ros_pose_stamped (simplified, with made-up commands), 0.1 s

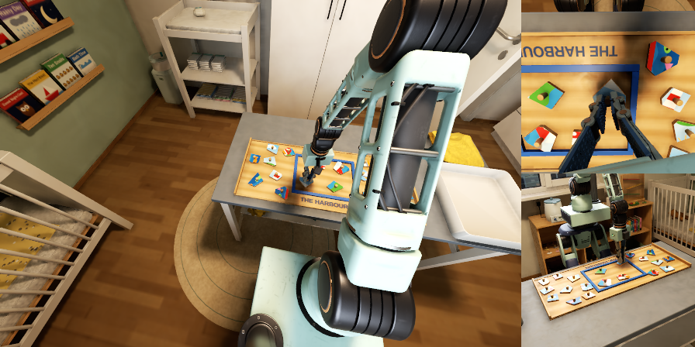R 452 35 51, 0 0 -100, -27 96 0, 10. Base. Camera -10 149 727, 54 11 -83, 20 -98 0
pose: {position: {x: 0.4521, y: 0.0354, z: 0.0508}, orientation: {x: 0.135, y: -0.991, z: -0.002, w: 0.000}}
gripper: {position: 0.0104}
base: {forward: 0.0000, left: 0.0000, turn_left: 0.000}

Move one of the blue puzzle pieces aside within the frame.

pose: {position: {x: 0.4498, y: 0.0274, z: 0.0683}, orientation: {x: 0.081, y: -0.997, z: -0.002, w: 0.000}}
gripper: {position: 0.0000}
